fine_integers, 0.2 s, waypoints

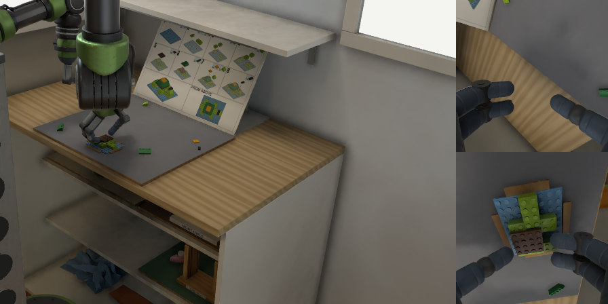R 338 86 25, -2 26 -96, -100 7 4, 39, tips 0 -29 129, 12 27 131, -12 27 131. L 402 250 142, 46 21 -86, -78 -37 -50, 38, tips 0 28 130, 12 -27 131, -12 -26 131. Base. Camera -642 -1063 779, 71 53 -46, 62 -78 8
33792,8577,2520,-20174,21672,3109,3866,0,-2851,12929,1152,2727,13090,-1151,2723,13064,40191,24984,14174,-22550,14338,-3892,3764,0,2811,12973,1151,-2681,13089,-1152,-2645,13076,0,0,0

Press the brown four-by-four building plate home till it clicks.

33774,8596,2769,-20172,21671,3109,3861,0,-2837,12930,1151,2739,13081,-1151,2647,13084,40200,24993,14164,-22550,14338,-3894,3759,0,2849,12963,1152,-2722,13108,-1151,-2675,13087,-1,1,0
